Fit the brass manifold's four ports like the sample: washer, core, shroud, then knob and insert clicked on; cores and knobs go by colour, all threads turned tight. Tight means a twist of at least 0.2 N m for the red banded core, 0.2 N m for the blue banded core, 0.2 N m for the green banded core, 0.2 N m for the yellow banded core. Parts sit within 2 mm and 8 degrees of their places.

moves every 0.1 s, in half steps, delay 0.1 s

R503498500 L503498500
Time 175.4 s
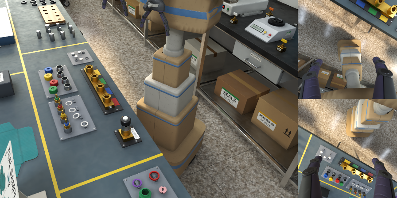C539 R461634598499600500582500443126t500426646i500574647e428553641 L512640559500600500417500556126t500575646i500426647e559555534

hold
hold
R504496502
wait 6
B502503502
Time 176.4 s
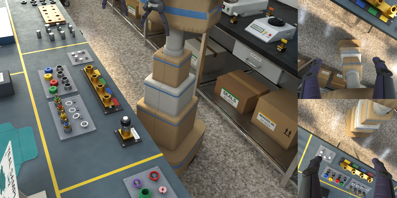C539 R461634598500600500582500443126t500426646i500574647e428553641 L512640558500600500417500556126t500575646i500426647e559555535

B508510505
L506498498 B515519510
B522528516
B528536521
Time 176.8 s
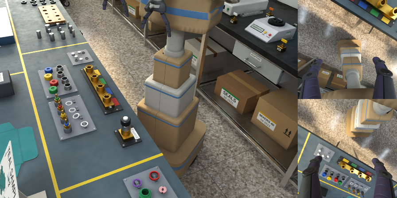C539 R463634590500600499584500445126t500426646i500574647e431553627 L515640551500600500416500554126t500575646i500426647e565555525

B532542524
B536547526
B537549527
B539551529
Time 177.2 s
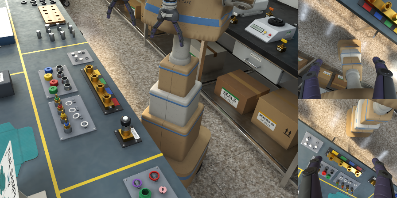C539 R473634564500600500587500451126t500426646i500574647e437553603 L527640529500600500413500549126t500575646i500426647e576555509

B538550528
B536547526
B532542523
B527536520
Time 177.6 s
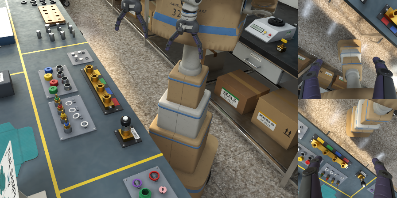C539 R489634529500600500591500459126t500426646i500574647e450553562 L546640499500600500408500540126t500575646i500426647e598555483

B521527516
B514518511
B507508505
B504505503
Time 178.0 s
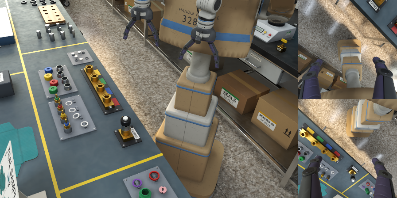C539 R497633514499600500593501463126t500426646i500574647e455553549 L556640487500600500407500536126t500575646i500426647e606555474

B508508504
B515515509
B522522514
B529529517
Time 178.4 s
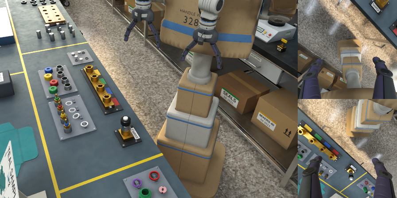C539 R500634508500600499594500465126t500426646i500574647e460553536 L559640482501600500406501534126t500575646i500426647e613555467

B533533520
B538538523
B541541525
B541542526
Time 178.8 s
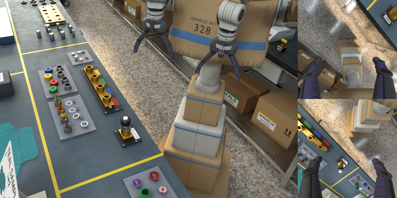C539 R511634486500600500595500470126t500426646i500574647e467553516 L571640463500600500404500529126t500575646i500426647e624555454

B541542526
B539540524
B536537523
B534534521
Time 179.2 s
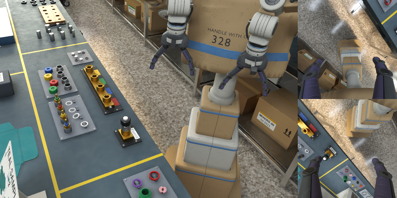C539 R528634458500600500597500478126t500426646i500574647e481553486 L589640440500600500402500522126t500575646i500426647e642555435

B528528517
B521521513
B515515509
B508507505
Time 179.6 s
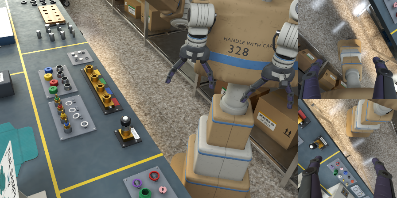C539 R541634439499600500599500483126t500426646i500574647e492553465 L603640424500600500401500516126t500575646i500426647e656555423

hold
hold
hold
hold
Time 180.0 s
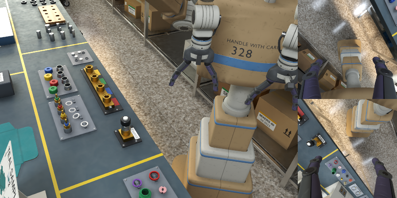C539 R542634437500600499599500484126t500426646i500574647e494553461 L605640423500600500401500515126t500575646i500426647e658555421

hold
hold
hold
hold
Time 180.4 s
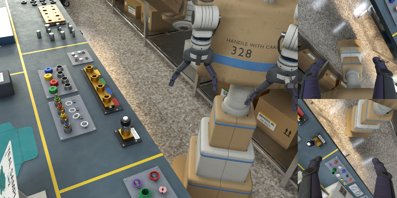C539 R542634436500600500599500484126t500426646i500574647e494553461 L605640422500600500401500515126t500575646i500426647e658555421

hold
Rt500501500i500499500
R498500501502506496500t500512500i500488500
R493502500503512490500e477510517
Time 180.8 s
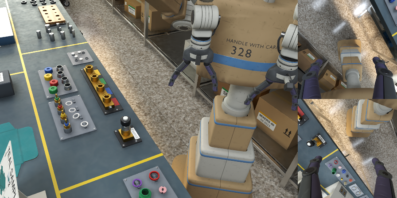C539 R542634437500600500599500483126t500426646i500573647e493554461 L605640423500600500401500516126t500575646i500426647e658555421

R487504500504518485500t500511500i500489500
R483504500503524480500t500507499i500490499e454528532
R478508501505530474500t500506500i500489500e441542541
R474514502506534468500t500505500i500489500
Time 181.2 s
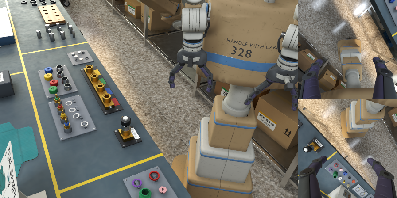C539 R539635436511599501595490471104t500439646i500560647e486558466 L605640422500600500401500516126t500575646i500426647e658555421

R472516503506534468500t500506500i500488500
R474518505506536468500t500507500i500489496
R476520505505534469500t500508500i500489492
R476522508505532469500t500508500i500487485
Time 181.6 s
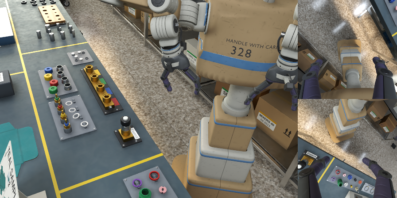C539 R533639437539592499576468444079t500448646i500543645e470576482 L605640422500600500401500515126t500575646i500426647e658555421

R476524511503532470500t500508497i500488487
R475526513501532472500t500508494i500491491
R475526513501530474500t500508491i500497496
R475528516499528476500t500510488i500498499
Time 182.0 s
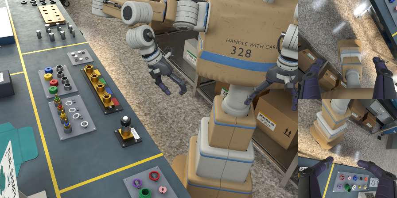C539 R528644438556583491555455429056t500457644i500530632e465589495 L605640422500600500401500516126t500575646i500426647e658555421

R473528520496528478500t500512494i500495499
R469530525494528482500t500513500i500484494
R463532530490524490500t500498502i500500501
R457530532486520498500t500497495i500504501
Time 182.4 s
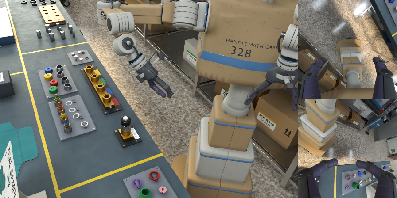C539 R520652443566570473527445421032t500472636i500521628e468608519 L605640423500600500401500516126t500575646i500426647e658555421

R449526538484514509500t500497494e533532578
R441522541483508520500t500502495e532510571
R438514541484500529500t500501500i500499500e524484557
R439506538486492535500t500508498i500486494e518464544
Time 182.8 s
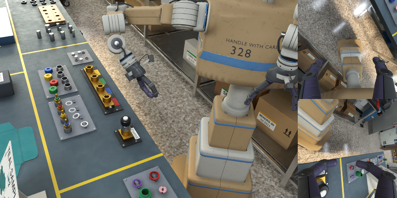C539 R507658450557571459525437427042t500469630i500528630e476611535 L605640423500600500401500515126t500575646i500426647e658555421

R442500533490486540500t500501499i500501500e507456527
R443494530493480540500e505450516
R447490526495474541500i500508503e501448504
R449486522497472540500e494452499
